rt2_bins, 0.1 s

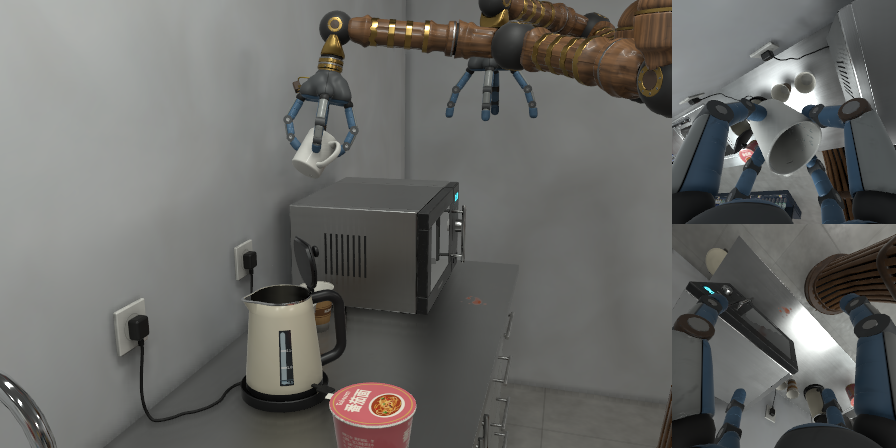R 452 -336 529, 0 0 -100, 0 100 0, 195, tips 0 -110 179, 109 0 179, 0 109 179, -109 0 179. L 816 15 467, 11 22 -97, 33 -93 -18, 75, tips 0 48 178, 46 0 178, 0 -47 178, -49 -1 178. Camera 259 1452 644, 33 -92 -23, -94 -33 -2

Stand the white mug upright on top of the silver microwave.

0 128 128 128 128 128 128 0 128 128 128 128 128 128 128 128 128 128 128 128 127 109 126 119 132 134 176 128 128 128 128 128 128 128 128 128 128 128 128
